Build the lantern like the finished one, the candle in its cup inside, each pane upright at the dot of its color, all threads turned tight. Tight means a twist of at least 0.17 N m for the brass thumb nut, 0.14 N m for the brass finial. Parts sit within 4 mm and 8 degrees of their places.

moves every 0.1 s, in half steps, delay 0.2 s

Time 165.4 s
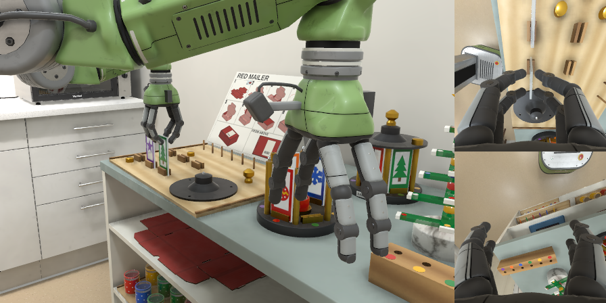C515 R526543350500600500466500594126t518426647i518574647m482574647r482426647e450493348 L457559516500600500581500558011t518513646i518487647m482486646r482514646e404508460

Li500506500m500505500r500495500
L497496499t500501500i500501499m500505500r500495500
L497482499t500497498i500506497m500505498r500496498
L498464501t500491496i500513493m500511494r500489494
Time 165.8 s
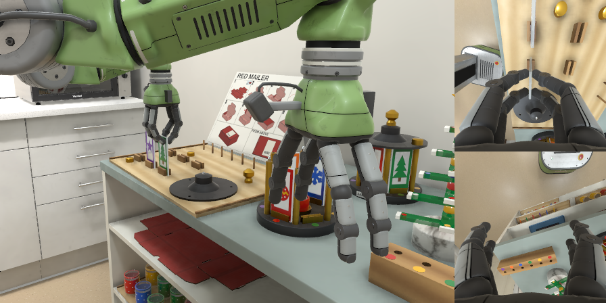C515 R526543350500600500466500594126t518426647i518574647m482574647r482426647e450493348 L457559516500600500581500558002t518509647i518491647m482491647r482509647e404508460

L498450501t500486493i500519490m500518490r500482490
L497446499501500502500t500486493i500520490m500518490r500481490
L499452498
L499464498t500487494
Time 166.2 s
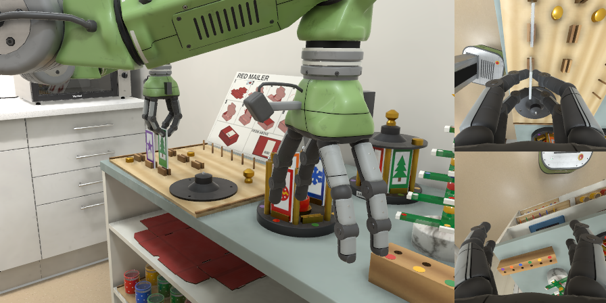C515 R526543350500600500466500594126t518426647i518574647m482574647r482426647e450493348 L457552516500600500582500558000t518508646i518493646m482493646r482508646e405505461

L497480499
hold
hold
hold
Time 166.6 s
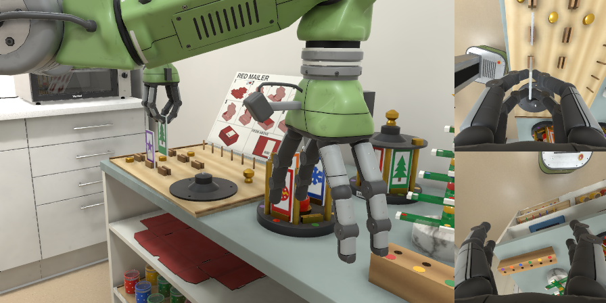C515 R526543350500600500466500594126t518426647i518574647m482574647r482426647e450493348 L457544516500600500581500558000t518507646i518493646m482493646r482508646e406501461

hold
B507501500
B519503499
B531506499
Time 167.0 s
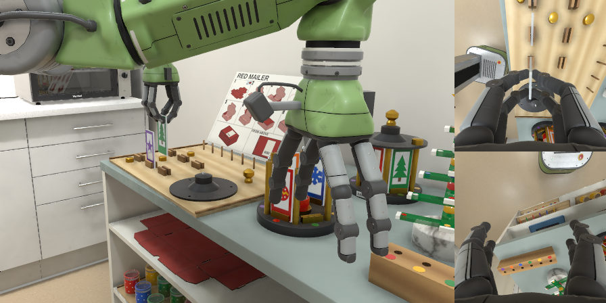C515 R526543350500600500466500594126t518426647i518574647m482574647r482426647e450493348 L457544516500600500581500558000t518507646i518493646m482493646r482508646e406501461

B539507499
B544508500
B542507500
B535506499
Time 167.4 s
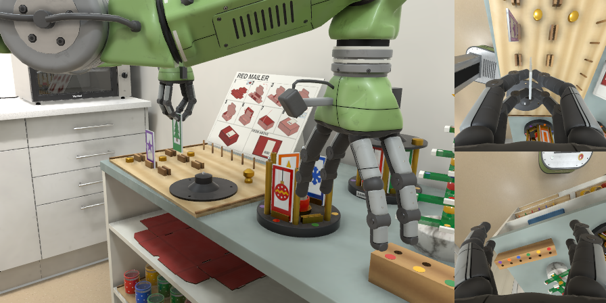C515 R535542355500600500467500594126t518426647i518574647m482574647r482426647e460493354 L466544521500600501582500558000t518507646i518493646m482493646r482508646e416501467

L490494495 B523504499
B509502500
hold
hold
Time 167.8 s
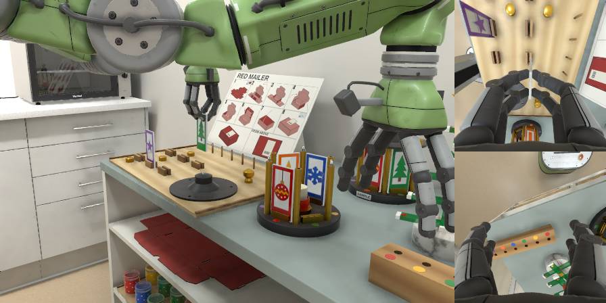C515 R552543365499600500467500594126t518426647i518574647m482574647r482426647e473493362 L483545531499600500582501558000t518507646i518493646m482493646r482508646e430501475

hold
hold
hold
hold
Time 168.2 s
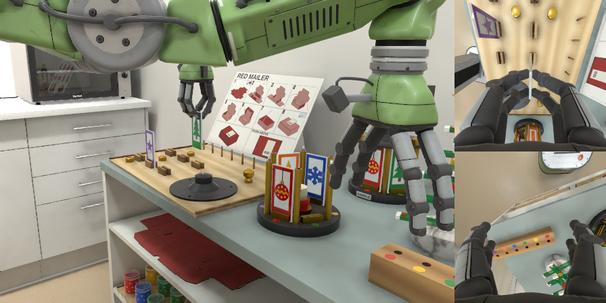C515 R548542363500600500467500594126t518426647i518574647m482574647r482426647e473493362 L479544529500600500582500558000t518507646i518493646m482493646r482508646e430501475

hold
hold
hold
L505492482
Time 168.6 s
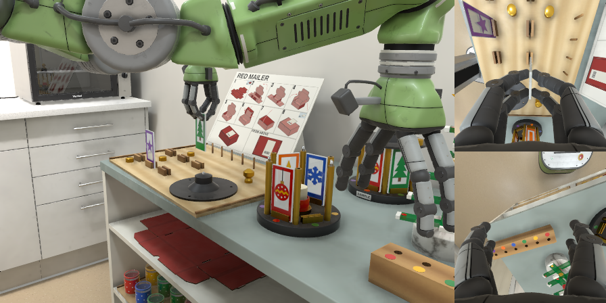C515 R551543364500600500467500594126t518426647i518574647m482574647r482426647e474493362 L482545530499600500582501558000t518507646i518493646m482493646r482508646e430501475

L521488466500498500500
L536482447500492500500
L545476430500486500500
L548470418500478500500
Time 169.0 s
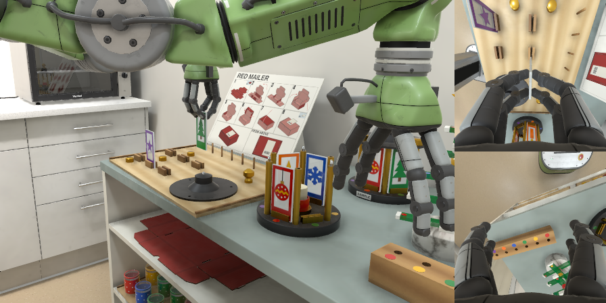C515 R550543363500600500467500594126t518426647i518574647m482574647r482426647e474493362 L484543525500600500581500559000t518507646i518493646m482493646r482508646e430500474

L549468414500472500500
L547470416498468501500
L546472419497466499500e518478484
L547472421499464498500e521486485
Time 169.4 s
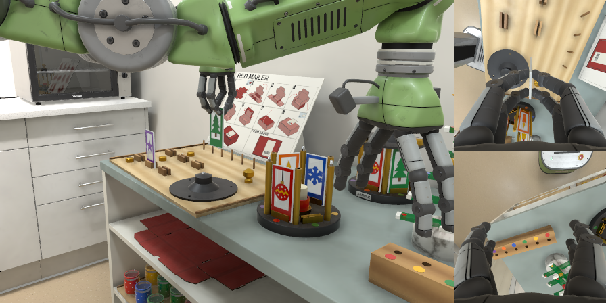C515 R550543363500600500467500594126t518426647i518574647m482574647r482426647e474493362 L495537507499600501569500572000t518507646i518493646m482493646r482508646e432495468

L549472422499464498500e529488485
L547472423498464501500e533486486
Re502502499 L547474421498464501500e533480486
L546472419499464498500
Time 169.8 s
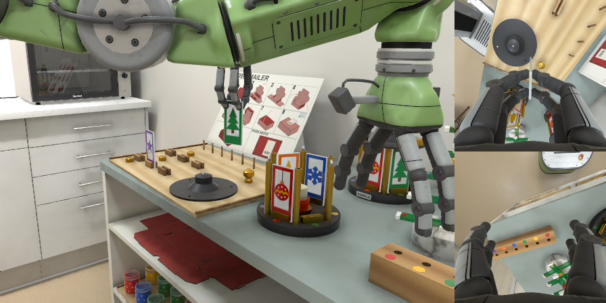C515 R550543363500600500467500594126t518426647i518574647m482574647r482426647e474493362 L506531490500600501548499588000t518507646i518493646m482493646r482508646e436491464

L544472419499464498500e538478482
L545470421497464499500
L547470423497464499500
L547470423499464498500
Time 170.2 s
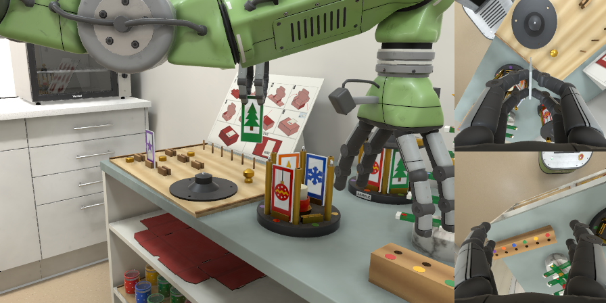C515 R550543363500600500467500594126t518426647i518574647m482574647r482426647e474493362 L515526474499600501526499597000t518507646i518493646m482493646r482508646e443486460

L547472421499466498500i500518491
L547472421499466498500
L548470418497466499500
L548470418497470499500
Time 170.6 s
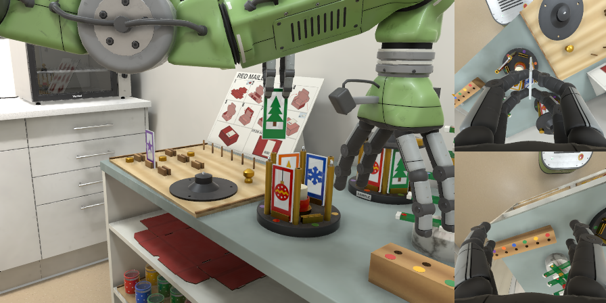C515 R550543363500600500467500594126t518426647i518574647m482574647r482426647e474493362 L528519455499600500496500600000t518507646i518493646m482493646r482508646e452478455

L547472421499476498500
L543484428499484498500
L534498441499492498500e540490473
Re504500501 L518520465e524514484
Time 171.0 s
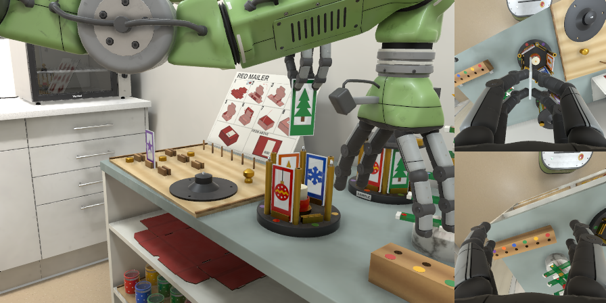C515 R550543363500600500467500594126t518426647i518574647m482574647r482426647e474493362 L539513437499600500475500597000t518507646i518493646m482493646r482508646e463469448

L507534487
L498536501
L495530504
L497518503
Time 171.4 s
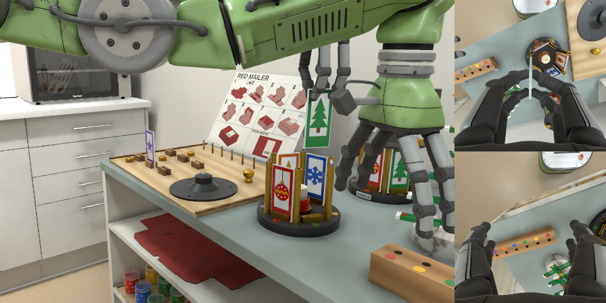C515 R550543363500600500467500594126t518426647i518574647m482574647r482426647e474493362 L543518430499600500473500596000t518507646i518493646m482493646r482508646e468470444

hold
hold
hold
hold
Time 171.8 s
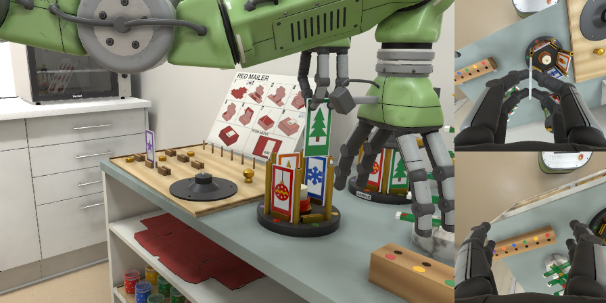C515 R550543363500600500467500594126t518426647i518574647m482574647r482426647e474493362 L543522430500600500473500596000t518507646i518493646m482493646r482508646e468473444

hold
L495498504
L494498506
hold
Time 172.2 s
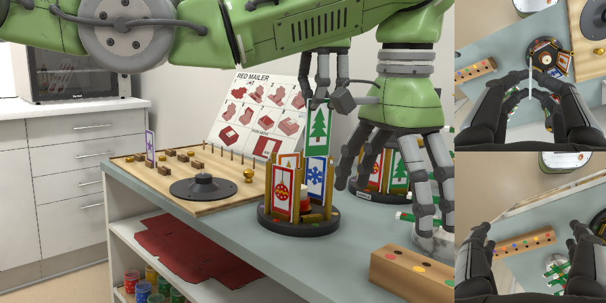C515 R550543363500600500467500594126t518426647i518574647m482574647r482426647e474493362 L543522430500600500473500596000t518507646i518493646m482493646r482508646e468473444

hold
hold
L499514503
L499532503499500498500
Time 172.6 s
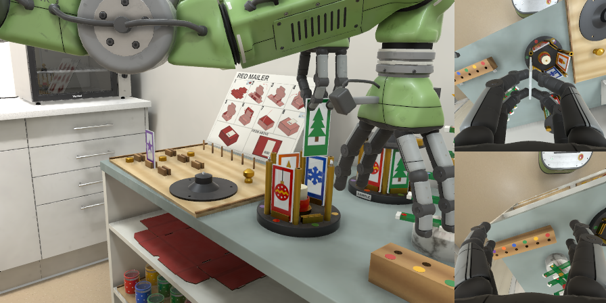C515 R550543363500600500467500594126t518426647i518574647m482574647r482426647e474493362 L543522431500600500473500596000t518507646i518493646m482493646r482508646e468473444

L499554503
L496572501
L496582501
L496582501
